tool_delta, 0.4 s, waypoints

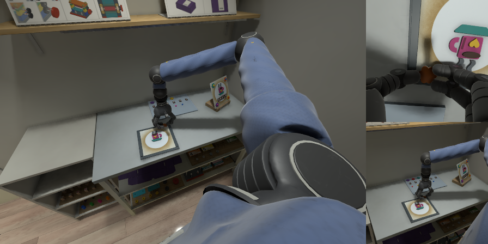R -125 659 658, 0 100 -1, -93 0 -37, 19, tips 0 -23 160, 15 18 161, -15 18 160. Camera 1495, 0 69 72, 100 0 0

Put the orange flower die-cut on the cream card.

R501500501500500500485t500503498i500497499m500498499
